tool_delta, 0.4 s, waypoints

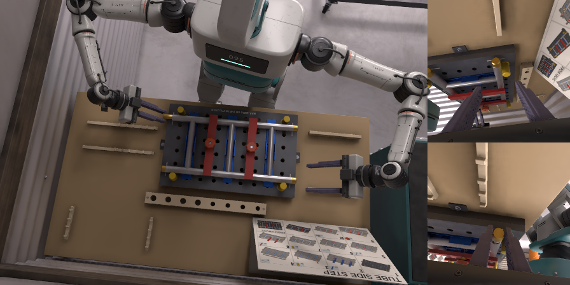R -204 1232 409, 70 71 -7, 10 0 100, 24. L 319 1134 158, -71 71 7, -10 0 -100, 70. Base. Camera 2110, -1 97 24, 100 1 0

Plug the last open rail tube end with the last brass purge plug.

R484500516500500500476 L500500500500501500500 B500500500
